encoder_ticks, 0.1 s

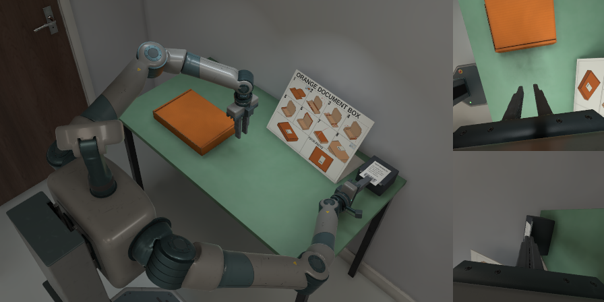R joints 57 34 -75 62 -32 -29 16, 946 -336 881, 99 -2 -17, -17 0 -99, 0. L joints 106 18 -122 74 113 -70 -43, 719 134 961, 0 0 -100, 100 0 0, 27. Torso joints 710. Base. Camera -211 -715 2223, 48 48 -74, 72 -70 1
2702,2434,1195,2752,1687,1723,2230,0,3258,2258,662,2891,3336,1251,1560,27,710,0,0,2048

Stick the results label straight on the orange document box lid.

2719,2444,1181,2772,1730,1715,2202,0,3259,2258,662,2893,3336,1252,1561,27,710,0,0,2048
